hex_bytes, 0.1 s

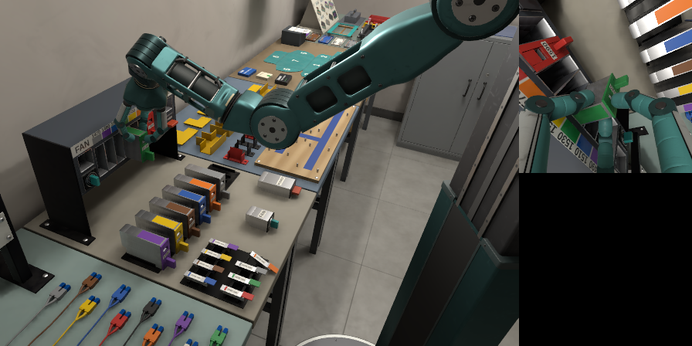R -243 476 801, -21 97 8, 13 11 -99, 27, tips 0 -24 151, 15 8 150, -21 12 151. Base. Camera 684, 4 58 82, 100 -7 0

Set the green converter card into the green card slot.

800800800800800800B48800800800800800800800800800800800800
